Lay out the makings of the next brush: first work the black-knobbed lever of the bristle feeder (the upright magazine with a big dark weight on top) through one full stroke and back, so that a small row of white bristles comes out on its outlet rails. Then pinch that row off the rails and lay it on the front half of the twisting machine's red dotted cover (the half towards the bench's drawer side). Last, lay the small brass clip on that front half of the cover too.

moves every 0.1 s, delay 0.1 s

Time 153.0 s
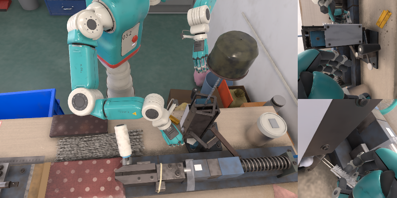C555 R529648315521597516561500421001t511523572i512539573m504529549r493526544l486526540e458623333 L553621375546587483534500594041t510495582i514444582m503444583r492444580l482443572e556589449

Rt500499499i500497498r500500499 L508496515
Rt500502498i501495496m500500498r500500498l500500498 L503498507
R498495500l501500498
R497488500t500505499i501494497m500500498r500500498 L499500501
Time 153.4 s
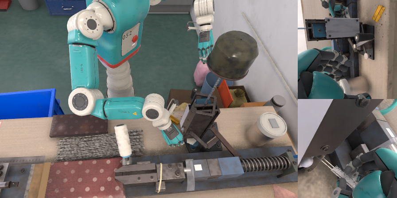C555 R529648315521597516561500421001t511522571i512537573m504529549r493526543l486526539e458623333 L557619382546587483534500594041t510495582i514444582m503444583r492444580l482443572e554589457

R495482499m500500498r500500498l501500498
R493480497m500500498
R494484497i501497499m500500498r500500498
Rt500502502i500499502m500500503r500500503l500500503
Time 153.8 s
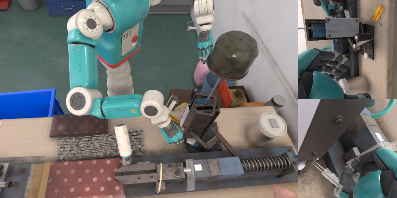C555 R528641314521597515561500421000t511526571i513533571m504529546r493526541l486526537e457620331 L557619383547587483534500594041t510495582i514444582m503444583r492444580l482443572e554589458

R498498500t500503501
hold
R499499501t501502499i500497498
R501502502t500500499i500498498
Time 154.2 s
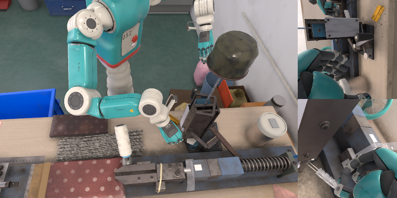C555 R527640313521597516561500421000t511527572i513534574m504529549r493526544l486526539e457620331 L557619382547587483534500594041t510495582i514444582m503444583r492444580l482443572e554589457

R504508503t501497499i500503499
R505513504t500493500i499509500
R503516503t500493501i499510500
R501515502t500495500
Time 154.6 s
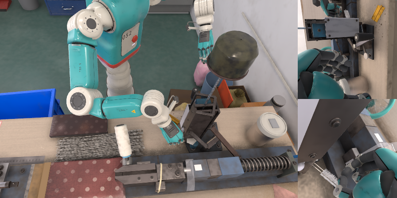C555 R529643314521597516561500421000t511524572i512536573m504529549r493526544l486526540e458621332 L557619382547587483534500594041t510495582i514444582m503444583r492444580l482443572e554589457

R500511501
R499506501
hold
hold
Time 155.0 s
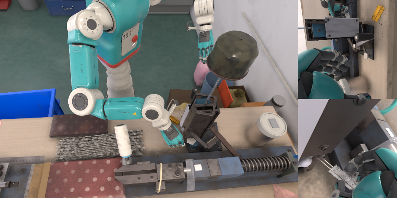C555 R529648314521597516561500421008t511519572i511543573m504529549r493526544l486526540e458623333 L557619382547587483534500594041t510495582i514444582m503444583r492444580l482443572e554589457

Rt500506500i500495500
Rt500505500
hold
Rt500502500i501495500
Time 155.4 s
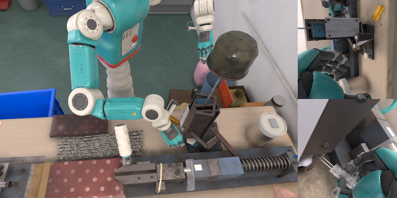C555 R529648314521597516561500421001t511523572i512539573m504529549r493526544l486526540e458623333 L557619382547587483534500594041t510495582i514444582m503444583r492444580l482443572e554589457

Ri501495500
Rt500502500
Rt500503500i500500499
Rt500500499i500498499
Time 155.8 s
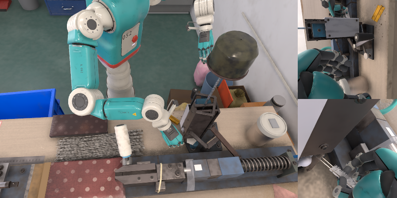C555 R529648314521597516561500421000t511524572i512537574m504529549r493526544l486526540e458623333 L557619382546587483534500594041t510495582i514444582m503444583r492444580l482443572e554589457

Rt501503498i501495497m500500499r500500499l500500499
Rt501503498i501493497m500500498r500500498l500500498
hold
Rm500500498r500500498
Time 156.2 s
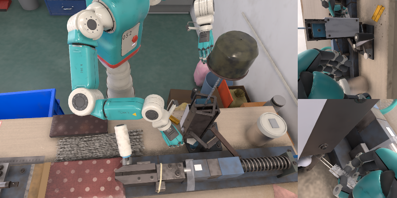C555 R529648314521597516561500421000t512525571i512536573m504529547r493526542l486526538e458623333 L557619382546587483534500594041t510495582i514444582m503444583r492444580l482443572e554589457

Rm500500498r500500498l501500498
Rt500503499m500500498
Rm500500498r500500498
Rm500500498l500500499
Rm500500498
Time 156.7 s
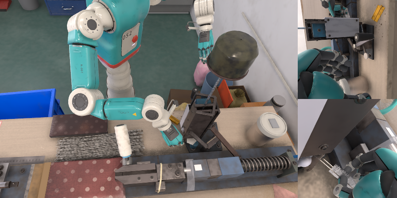C555 R529648314521597516561500421000t512526571i512537574m504529544r494526540l486526536e458623333 L557619382547587483534500594041t510495582i514444582m503444583r492444580l482443572e554589458

Rr500501499
Rl500501499
R498498501r500501499
R498492501t500502499i501493496
R497485500
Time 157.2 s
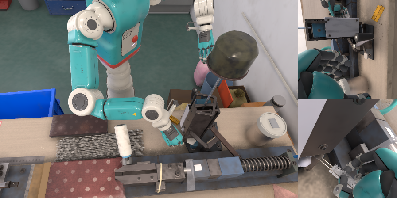C555 R529647314520597516561500421000t512525571i512536573m504529543r494527538l486527535e458623333 L557619382547587483534500594041t510495582i514444582m503444583r492444580l482443572e554589458

R495481498r500501499
R493482496t500504498i501495497
R495488497
hold
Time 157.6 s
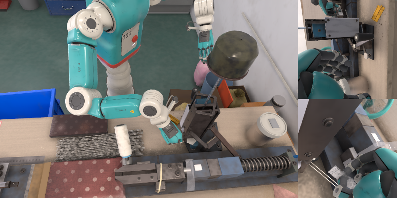C555 R527640313521597515561500421000t511525571i512535573m504529543r494528538l486527535e457620331 L557619382547587483534500594041t510495582i514444582m503444583r492444580l482443572e554589457

R499499501
hold
R497498500
R491492498
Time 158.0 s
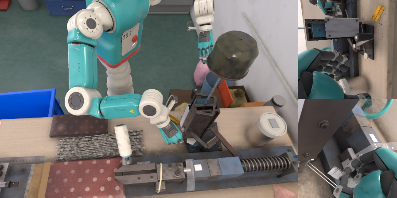C555 R527640313521597516561500421000t511525571i512535573m504529543r494528538l486527535e457620331 L557619382546587483534500594041t510495582i514444582m503444583r492444580l482443572e554589457

R484485495
R475476492497503499500e480485493
R469470491495505498500
R464467491493507497500
